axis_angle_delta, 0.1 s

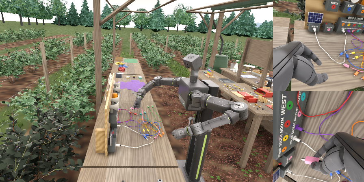R 557 -95 981, 40 90 -15, 9 -21 -97, 2, tips 11 28 105, 14 47 106, 5 38 52, -9 36 47, -19 36 42. L 269 376 1021, -5 -75 -66, -98 -9 18, 12, tips 12 -22 104, 13 -56 105, 5 -37 62, -8 -34 55, -18 -32 50. Base. Camera 652 1443 1739, -7 -93 -35, -100 6 5

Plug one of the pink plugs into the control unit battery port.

right position: 3.7 -1.9 -6.9; rotation: 0.04 0.33 -0.94 9.0; gripper: 0.0; thumb: 0.5 2.3 -0.9; index: 0.4 -2.3 -1.1; middle: 0.0 0.0 0.0; ring: 0.0 -0.1 0.0; little: 0.0 0.0 0.0
left position: 0.0 0.0 0.0; gripper: 1.2; thumb: 0.0 0.0 0.0; index: 0.0 0.0 0.0; middle: 0.0 0.0 0.0; little: 0.0 0.0 0.0
base: 0.0 0.0 0.0
